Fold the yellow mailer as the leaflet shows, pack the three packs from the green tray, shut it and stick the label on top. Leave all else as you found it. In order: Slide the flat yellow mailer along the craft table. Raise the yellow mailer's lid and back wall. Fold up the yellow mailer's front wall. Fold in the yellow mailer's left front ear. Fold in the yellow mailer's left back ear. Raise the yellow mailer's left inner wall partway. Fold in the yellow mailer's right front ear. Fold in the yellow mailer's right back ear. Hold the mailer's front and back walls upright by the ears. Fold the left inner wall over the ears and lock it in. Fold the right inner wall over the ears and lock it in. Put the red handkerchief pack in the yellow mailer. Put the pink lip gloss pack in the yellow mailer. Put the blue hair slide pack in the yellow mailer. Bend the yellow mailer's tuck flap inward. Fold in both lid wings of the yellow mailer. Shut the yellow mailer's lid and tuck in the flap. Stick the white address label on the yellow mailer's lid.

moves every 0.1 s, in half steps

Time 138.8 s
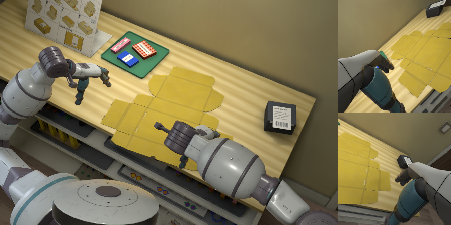C551 R537800442500600500572500569119t521486652i530630654m506630655e604749347 L439801512500600500429500430119t521514652i530370654m506370654e344823461

hold
R500496500 L500498500
R500490500e503516507 L500490500e500492500
R500478500e504524511 L500478500e500482500
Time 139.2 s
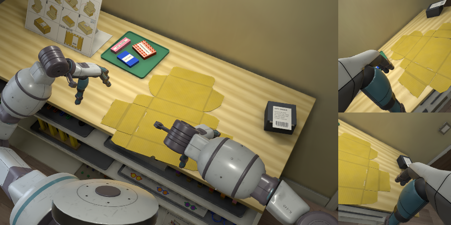C551 R537798442500600500572500569119t521486652i530630654m506630655e604750347 L439800512500600500429500430119t521514652i530370654m506370654e344823461

R500470500e502516511 L500468500e500470500
R500460500e499502506 L500460498e498462500
R500452498e497494506 L498452498e498454500
R498444500e497488508 L498444500e498446502
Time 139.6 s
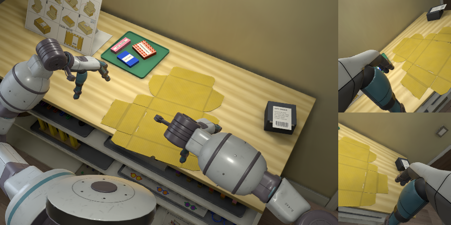C551 R537791442500600500572500569119t521486652i530630654m506630655e604752349 L439792511500600500429500430119t521514652i530370654m506370654e344815461

R500444500500500498500e495484505 L500444500e497446504
R500450500e495480505 L502450500e498452502
R500452500e495478503 L500452500e498454500
R498454500e496474501 L500452500502500498500e498454500
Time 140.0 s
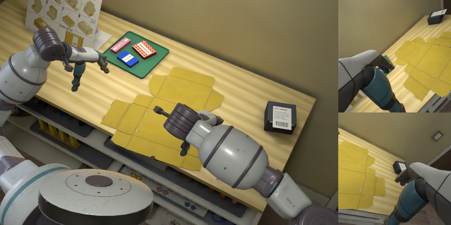C551 R537778442501600500572500569119t521486652i530630654m506630655e603748350 L439780511500600500429500430119t521514652i530370654m506370654e343804462

R500456500e496474501 L500456500e498458500
R500464500e496478499 L500464500e500464500
R500462502e496476499 L500462500e502464500
R500458500e496474499 L500458500e500458500
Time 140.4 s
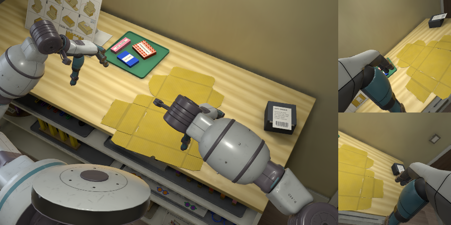C551 R537770442501600500572500569119t521486652i530630654m506630655e602743350 L439771511501600501429501430119t521514652i530370654m506370654e343796462

R500454500502500500500e494472499 L500454500e500454500
R500454498e494470499 L500454500e500454500
R500456500e494468499 L500456500e500456498
R500454500e492466499 L498454500e498454498
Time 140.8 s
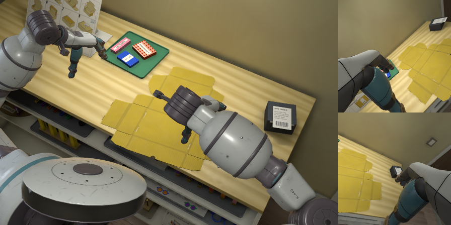C551 R537760442500600500572499569119t521486652i530630654m506630655e601736349 L439762511501600501429501430119t521514652i530370654m506370654e343786462

R500452500e492466499 L498454500e498454498
R500454500e492466499 L500452500e498454498
R500454500e490466496 L500454500e498454498
R500456500500500498500e491466494 L500456500e499454496
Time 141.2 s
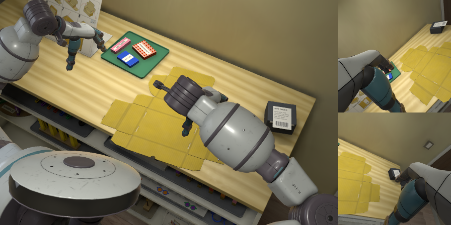C551 R537751442500600501572499569119t521486652i530630654m506630655e600729349 L438752511501600501428501430119t521514652i530370654m506370654e343776461

R498454500e489466494 L500454500e497452495
R498452500e487464492 L500450500e497448495
R498454500e485466490 L498454500e495448493
R500458500e486470488 L500458500e493452491
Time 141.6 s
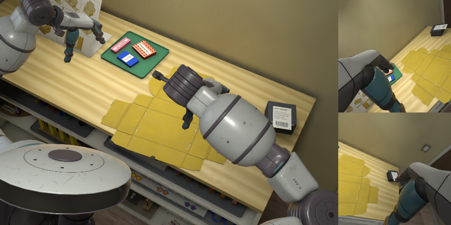C551 R537742442501600501572499569119t521486652i530630654m506630655e597722347 L438744511501600501428501430119t521514652i530370654m506370654e342766460

R502466500e484476485 L500464500e494454489
R502478500500500502500e482484483 L502476500e494462489
R502488502e485502492 L502486502500500500500e495474491
R502502502498500502500e490520500 L502500502498500502500e499488496
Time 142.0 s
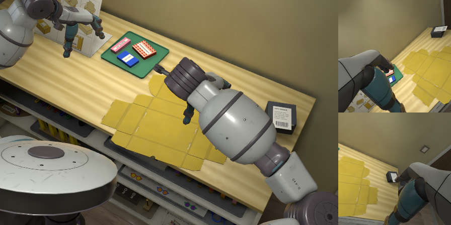C551 R537737442500600500572500569119t521486652i530630654m506630655e594719344 L439739511500600500428500430119t521514652i530370654m506370654e341758458

Re495524505 L502504502e500498500
R502498502
hold
hold
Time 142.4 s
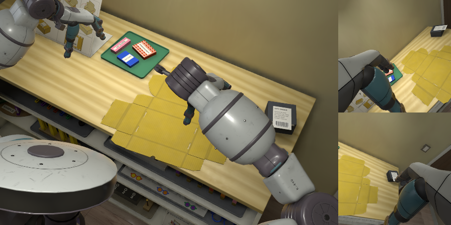C551 R537738442500600499572501569119t521486652i530630654m506630655e593722345 L439739512500600500428500430119t521514652i530370654m506370654e341757458

L498496498
B501503506
B504510521
B507519540
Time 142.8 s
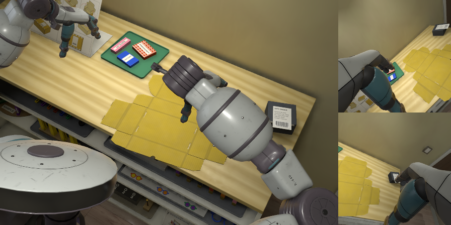C551 R533738446500600500569500572119t521486652i530630654m506630655e592722350 L432738512499600500431500428119t521514652i530370654m506370654e337757457

B509527555
B509531563
B509531563
B508528557
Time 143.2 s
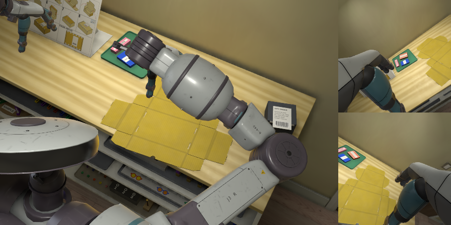C551 R506738471500600499558501582119t521486652i530630654m506630655e580722385 L397740521500600500443500418119t521514652i530370654m506370654e311758449

B507521543
B504511525
hold
hold
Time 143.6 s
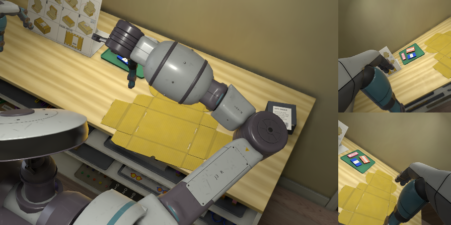C551 R491738481501600499551500586119t521486652i530630654m506630655e571722403 L378739521501600500450500413119t521514652i530370654m506370654e298758443

hold
hold
hold
hold
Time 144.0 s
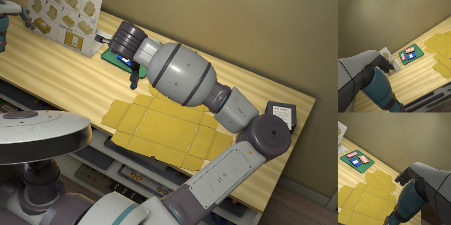C551 R492738480500600500551500586119t521486652i530630654m506630655e572722402 L379739521500600500450500413119t521514652i530370654m506370654e299757443

hold
hold
hold
hold
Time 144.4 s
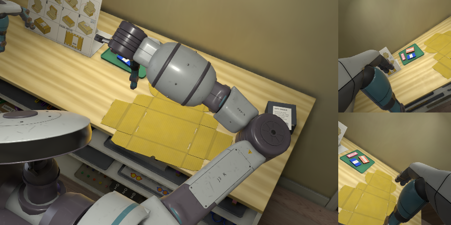C551 R492738480500600500551500586119t521486652i530630654m506630655e572722402 L379739521500600500450500413119t521514652i530370654m506370654e299757443

R512512500500498500500t500501501i500499501m500498500e515488484 L527514506t500499500i500501500m500502500
R524526502500496498500i500499500m500499500e530474466 L556530515502498502500m500501500
R542538501498496498500t500510503i500494502m500496501e540462452 L584542520t500489503i500508502m500506500
R551542500500494498500t500503501i500499500m500499500e539474450 L594542519502496502500t500498501i500502501m500503500e502446527
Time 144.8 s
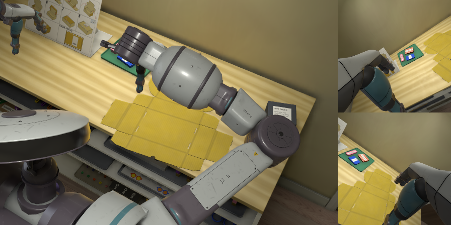C551 R498743480502600499549500587113t521492653i530624655m506627655e576717396 L390745523498600500451499413113t521508654i530375655m506374654e298752445

R551544500500494498500t500505501i500501500m500499500e534500455 L590542519502496502500e509454532
R543542499500494498500t500510502i500497501m500497500e526518464 L580538517e526486539
R540538500500496498500t500497499i500503499m500499500 L576538518504498501500e553536549
R542544501498494498500 L584546522e576566557
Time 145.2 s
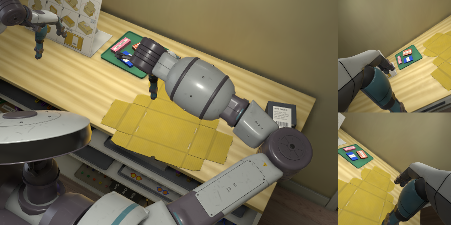C551 R507752480504600499545500589109t521495654i530623656m506626655e582719388 L407753526496600501453500412116t521510653i530374655m506374654e304748454

R548548502498494498500 L593548523502498500500e588568559
R554548503501494496500 L600546522502498502500
R555550501501494496500 L602548521504496503500
R553552498500494498500e521542457 L598550520504496503500
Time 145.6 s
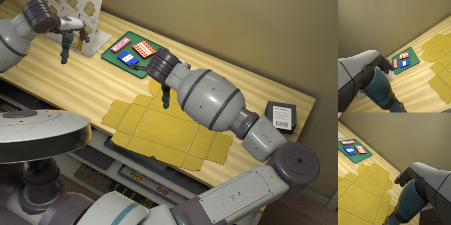C551 R516761480506600498541499591114t521490653i530623656m506626655e587724380 L425762530495600502454500411116t521510653i530374655m506374654e322761465

R553550498500494498500e519542457 L596548522504498503500
R553548500501492496500 L595548524501498504500
R550548502501492496500 L598548522502498502500
R553550500498494498500 L598550522504498503500
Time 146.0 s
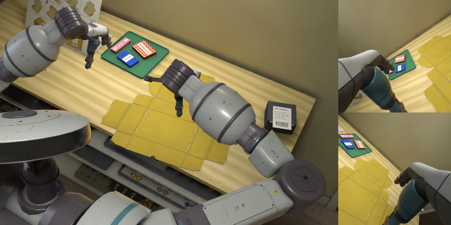C551 R528773480509600498536499593114t521490653i530623656m506626655e591731371 L447773535493600503456500410116t521510653i530374655m506374654e342770473

R553552500498494498500 L596550522504496503500
R553550500501494496500 L596548522504496503500
R551550500501494496500 L596548522504498503500
R553550498501494496500e512512461 L596550522504498503500
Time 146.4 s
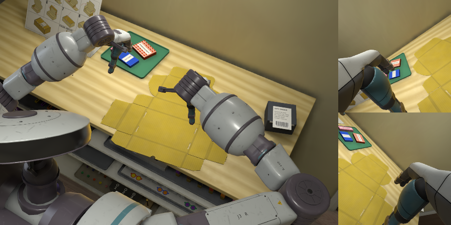C551 R539783480511599497532499595114t521490653i530623656m506626655e593736363 L467783539490599505458500409116t521510653i530374655m506374654e360776477

R553550500500494498500 L596550522
R553548500500494498500 L598550522502498502500
R551552500500494498500 L597550524504496503500
R553550500501494496500 L595550524504496503500
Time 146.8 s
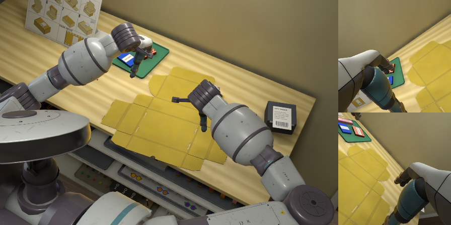C551 R550793480513599498528499596114t521490653i530623656m506626655e595738356 L487793543488599506460500408116t521510653i530374655m506374654e380779479

R553550500501492496500 L595550524
R553550500501492496500 L596550522504498503500e594516493
R553548500501494496500e506508477 L596550522
R551548500500494498500e505506481 L596552522504496503500
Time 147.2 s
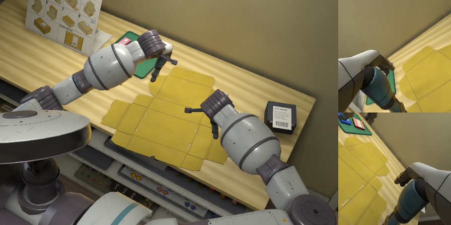C551 R561804479516599498523498597114t521490653i530623656m506626655e596741351 L507803547486599507461500408116t521510653i530374655m506374654e399781478

R546542501500494498500 L590548523
R538540500500496498500 L580544519502498500500
R528528501500496498500 L558532516502498500500
R514512500 L529516509
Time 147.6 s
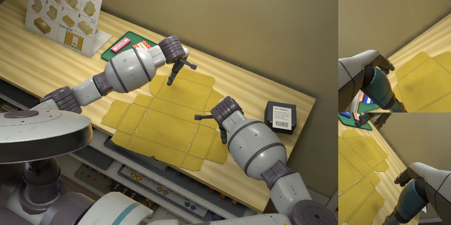C551 R569811480517599498519498598114t521490653i530623656m506626655e596743348 L522810551484598507463501407116t521510653i530374655m506374654e416779476

L506506503
hold
hold
hold
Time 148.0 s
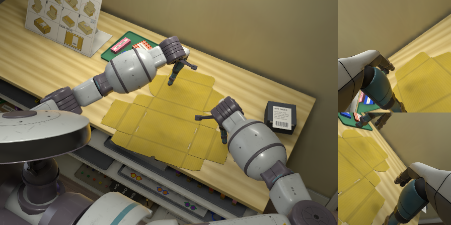C551 R568810480517599498519498598114t521490653i530623656m506626655e596743348 L522810551484598508463502407116t521510653i530374655m506374654e417780476

hold
L502502502
R500500500
R500500500
hold
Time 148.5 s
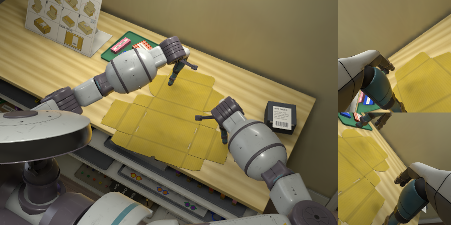C551 R569811479517599498519498598114t521490653i530623656m506626655e596743348 L522811551484598508463501407116t521510653i530374655m506374654e417780476

hold
hold
Re493530495
Re487554492
Re483564491
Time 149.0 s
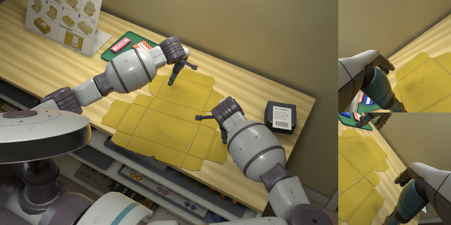C551 R569811480517599498519498598114t521490653i530623656m506626655e595748347 L522810551484598508463502407116t521510653i530374655m506374654e417779475

Re483562493
Re481564495
Re477566494
R500500500e474566496
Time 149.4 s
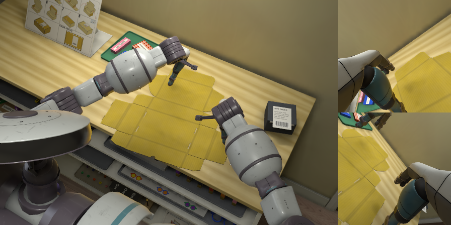C551 R569811479517599498519499598114t521490653i530623656m506626655e591761345 L522811551484598508463501407116t521510653i530374655m506374654e417780475

Re472564499
Re469566501
Re465566502
Re461564504
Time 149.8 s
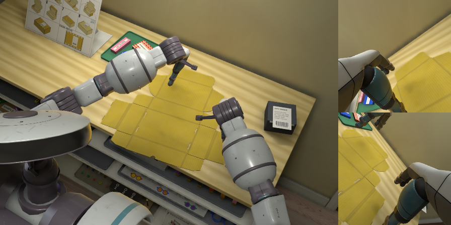C551 R569811479517599498519498598114t521490653i530623656m506626655e585775345 L522811551484598508463501407116t521510653i530374655m506374654e417780475

Re459566505
Re454566509
R500502500e452566510
Re447564514
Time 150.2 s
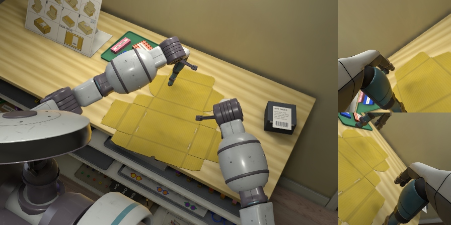C551 R569811479516599498519498598114t521490653i530623656m506626655e576788347 L522811551484598508463502407116t521510653i530374655m506374654e417779475

Re443564515
Re440562519
Re438558520
R500500500e433558524
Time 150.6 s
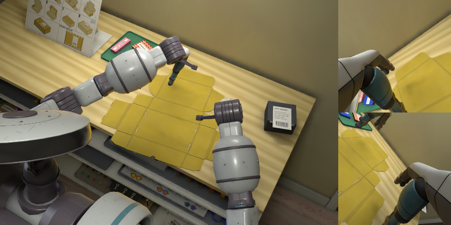C551 R569811480516599499519498598114t521490653i530623656m506626655e564801350 L522810551484598508463502407116t521510653i530374655m506374654e417779475

Re429554525
Re426550529
R500500502500502498500e426546531
Re424544534
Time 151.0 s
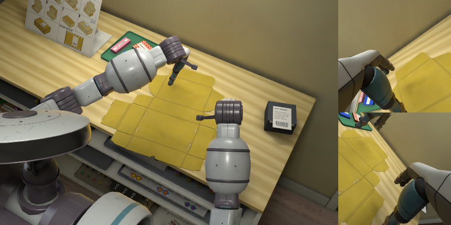C551 R569811479516599499519498598114t521490653i530623656m506626655e549811356 L522810551484598508463502407116t521510653i530374655m506374654e417779475

R500500500e421538536
Re425530537
Re451518525
R498502500498500498500
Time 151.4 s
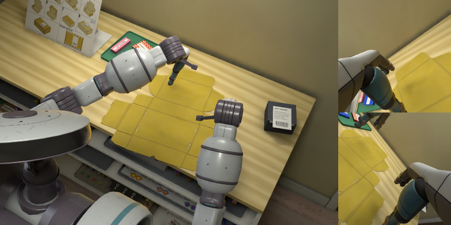C551 R569811479516599499520498598114t521490653i530623656m506626655e535818362 L522810551484598508463501407116t521510653i530374655m506374654e417779475

hold
R502498500
hold
R500504502 L500504500
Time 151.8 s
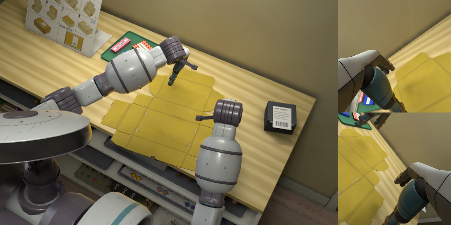C551 R569811479517599498520498598114t521490653i530623656m506626655e535818362 L522811551484598508463501407116t521510653i530374655m506374654e417779475

R498530502 L500530500
R498562500 L500562498
R498590498 L501590496
R500596500 L502594498e495530481
